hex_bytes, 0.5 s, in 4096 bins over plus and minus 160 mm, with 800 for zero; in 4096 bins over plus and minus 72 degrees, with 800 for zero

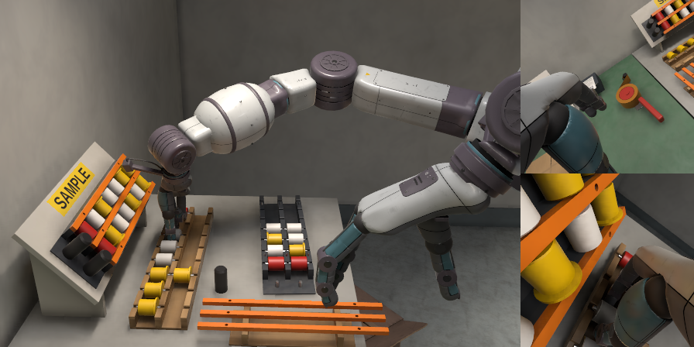R -213 689 1138, -1 97 -26, 1 26 97, 15, tips 21 34 153, 23 84 155, 8 54 93. L 156 392 525, 0 100 0, 100 0 -4, 119, tips 22 14 152, 30 -130 154, 6 -130 154. Base. Camera 726, 0 42 91, 100 0 0

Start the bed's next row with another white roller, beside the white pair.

7FF7F27CF800800800FFF80E83B7E98117C37F08037FC7D4800800800800800800000800800800800800800800800800800800800
